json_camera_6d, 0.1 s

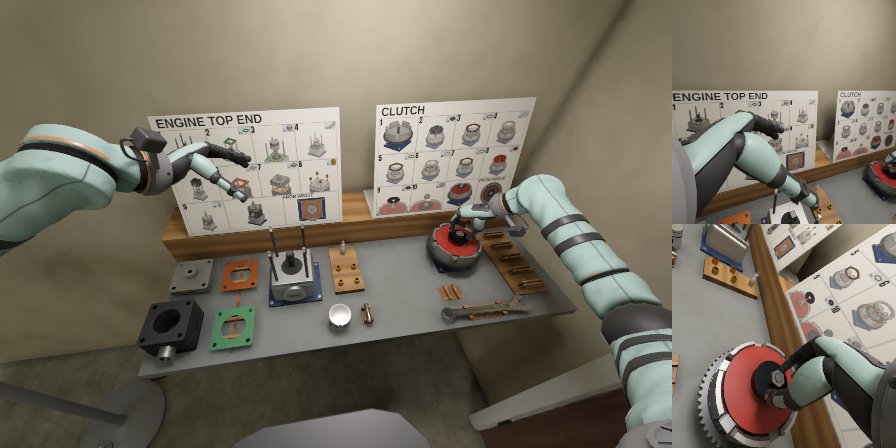R 342 25 701, 0 70 71, -78 -45 44, 17, tips 13 19 104, 13 60 105, 5 36 62. L -155 -79 427, 76 32 57, 18 73 -66, 81, tips 13 10 103, 18 -89 104, 3 -89 105. Base. Camera 1446, 1 -70 -71
{"right": {"position": [0.342, 0.025, 0.701], "rotation": [-0.624, 0.554, -0.552, -0.782, -0.445, 0.437], "gripper": 0.017, "thumb": [0.013, 0.019, 0.104], "index": [0.013, 0.060, 0.105], "middle": [0.005, 0.036, 0.062]}, "left": {"position": [-0.155, -0.079, 0.427], "rotation": [0.628, -0.599, -0.497, 0.181, 0.733, -0.655], "gripper": 0.081, "thumb": [0.013, 0.010, 0.103], "index": [0.018, -0.089, 0.104], "middle": [0.003, -0.089, 0.105]}, "base": [0.000, 0.000, 0.000]}

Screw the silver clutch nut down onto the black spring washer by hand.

{"right": {"position": [0.341, 0.025, 0.701], "rotation": [-0.252, 0.688, -0.681, -0.968, -0.181, 0.175], "gripper": 0.017, "thumb": [0.013, 0.018, 0.104], "index": [0.013, 0.059, 0.105], "middle": [0.005, 0.036, 0.063]}, "left": {"position": [-0.155, -0.079, 0.428], "rotation": [0.627, -0.600, -0.497, 0.181, 0.733, -0.656], "gripper": 0.081, "thumb": [0.013, 0.010, 0.103], "index": [0.018, -0.089, 0.104], "middle": [0.003, -0.089, 0.105]}, "base": [0.000, 0.000, 0.000]}
